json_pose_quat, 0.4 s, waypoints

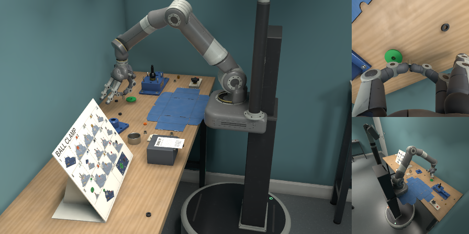R 638 -77 59, 6 -5 -100, 57 82 -1, 4, tips 0 -16 159, 30 116 165, 0 11 161, -30 112 167. Base. Camera -110 1823 953, 21 -87 -45, -97 -23 -1
{"arm": {"position": [0.638, -0.077, 0.059], "rotation": [0.036, 0.301, 0.953, -0.014], "gripper": 0.004, "thumb": [0.000, -0.016, 0.159], "index": [0.030, 0.116, 0.165], "middle": [0.000, 0.011, 0.161], "ring": [-0.030, 0.112, 0.167]}, "base": [0.000, 0.000, 0.000]}

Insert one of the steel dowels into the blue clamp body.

{"arm": {"position": [0.587, -0.129, 0.076], "rotation": [0.025, 0.528, 0.848, -0.026], "gripper": 0.000, "thumb": [0.000, -0.006, 0.153], "index": [0.030, 0.112, 0.167], "middle": [0.000, -0.004, 0.152], "ring": [-0.030, 0.107, 0.169]}}
